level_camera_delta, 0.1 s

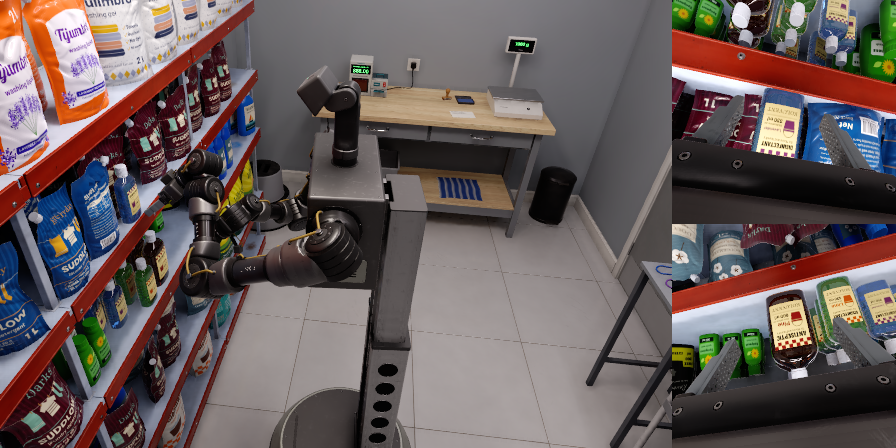R -423 1009 1294, -71 70 7, -10 0 -99, 107. L -484 765 1194, -75 66 6, -9 -1 -100, 87. Base. Camera 1154, 2 56 82, 100 -4 0

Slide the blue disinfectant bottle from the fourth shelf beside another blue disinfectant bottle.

R500501499500500500500 L499489502500499502500 B500500500
